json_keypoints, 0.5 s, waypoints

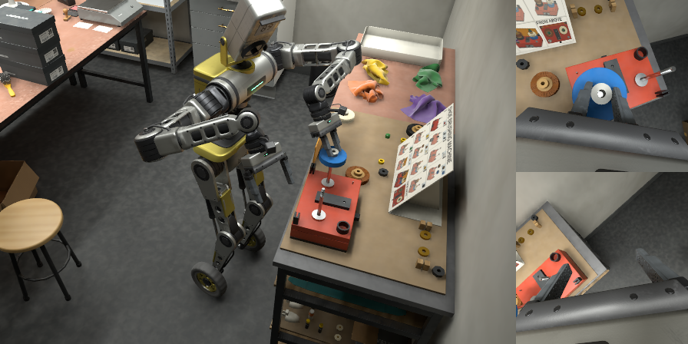R 441 -399 353, 55 -15 -82, -26 -97 0, 110. L 455 -21 247, 56 -14 -82, -24 -97 1, 33. Base. Camera 876 -1186 1232, -39 63 -67, 83 56 3
{"right": {"points": [374.7, -381.4, 451.2, 457.7, -336.1, 352.8, 424.5, -461.8, 352.8]}, "left": {"points": [387.8, -4.2, 345.0, 448.6, -46.7, 247.1, 461.1, 4.9, 246.8]}, "base": [0.0, 0.0, 0.000]}

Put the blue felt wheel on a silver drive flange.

{"right": {"points": [376.1, -380.3, 451.4, 458.9, -335.2, 352.8, 425.7, -460.9, 353.0]}, "left": {"points": [387.5, -5.6, 271.2, 449.8, -42.0, 172.9, 459.6, 0.0, 173.1]}}
